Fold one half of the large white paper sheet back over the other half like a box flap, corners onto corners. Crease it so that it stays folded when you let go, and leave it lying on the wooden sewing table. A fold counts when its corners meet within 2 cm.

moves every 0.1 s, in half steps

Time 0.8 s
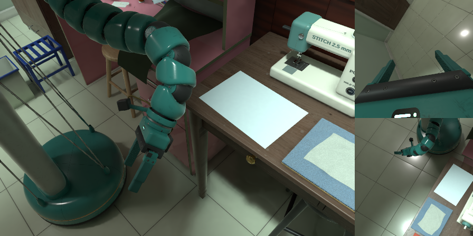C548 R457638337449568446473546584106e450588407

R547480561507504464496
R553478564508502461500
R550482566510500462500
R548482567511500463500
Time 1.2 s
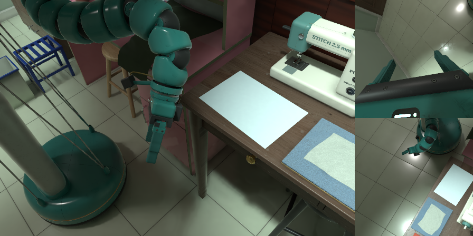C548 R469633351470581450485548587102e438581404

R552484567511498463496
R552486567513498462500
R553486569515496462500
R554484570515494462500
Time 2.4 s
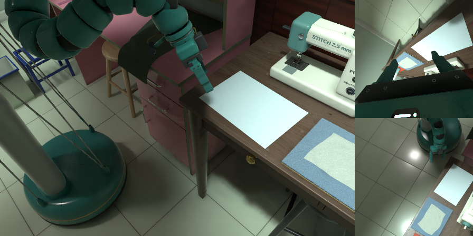C548 R505625398544588484490523597089e425585399

R558486573521480469495
R556486574522478474500
R556486574523476475500
R553488576522474478500
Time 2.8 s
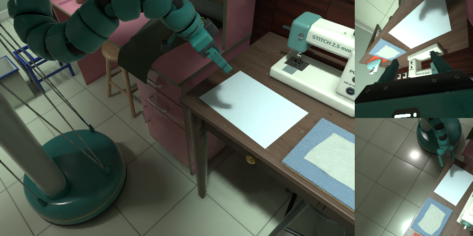C548 R518623415560580506476510597084e427590403

R551490572523474480496
R552488574523474480500
R541488559519478485500
R521492529
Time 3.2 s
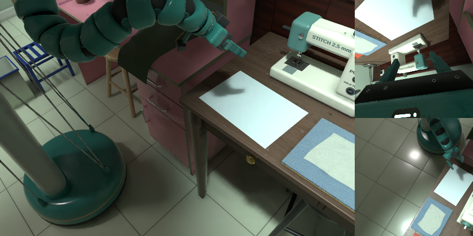C548 R527622429564571528460500592080e433595407

R507492505504498495500
hold
R498496497
R497496499499500498500
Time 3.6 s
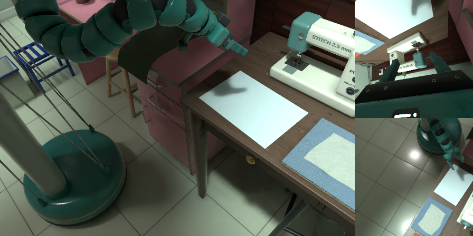C548 R527621429565570529460500592080e433596407

hold
R497496499
R497494499
hold
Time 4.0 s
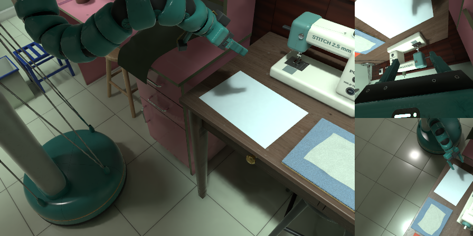C548 R527621429565570528460500592080e433596407

hold
R497498499
hold
R497504499
R497516502e501514497
R497530502e501530497
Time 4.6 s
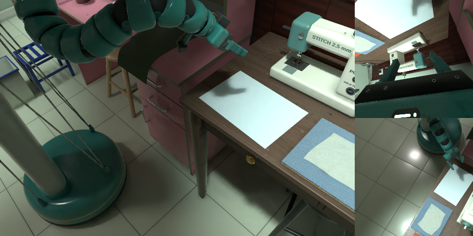C548 R527623428565570528460500592080e433597407

R498542501e502542499
R499548498e501548502
R498548501e501548502
R497544502e501546502
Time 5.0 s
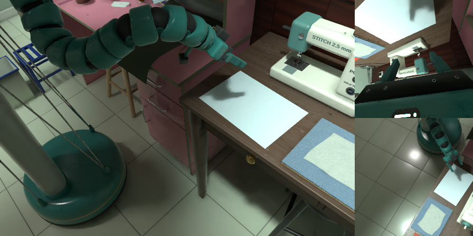C548 R527633428565570528460500592080e432607407

R497540502e502542499
R497540499e502542499
R497538499e503542501
R497536499e503540501
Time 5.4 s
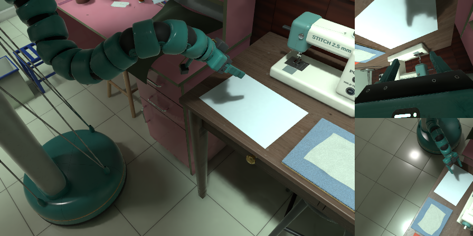C548 R527641428565570528460500592080e432616407

R498534501e503538498
R498536501e503540498
R498530501e505538497
R497518499e503526498
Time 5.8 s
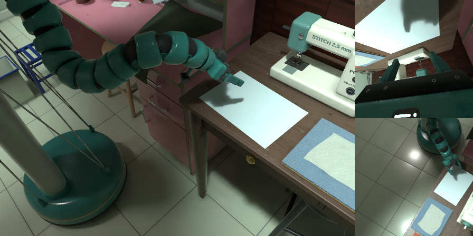C548 R527650429565570528460500592080e433624407

hold
R498498501
hold
hold
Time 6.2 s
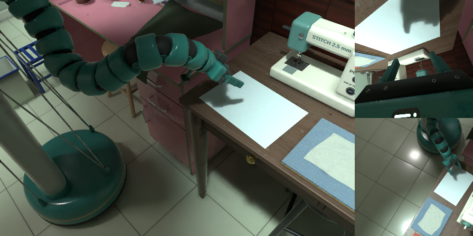C548 R527651428565570528460500592080e433625407

hold
R506528503
R516558507
R517572509
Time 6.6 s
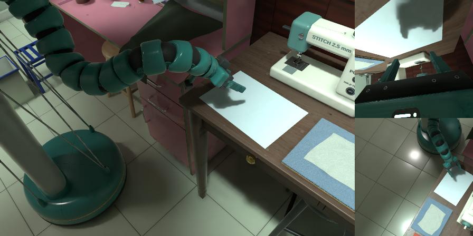C548 R529659430565570529460500591080e434628409

R517570509
R517570509
R516568507
R509550504
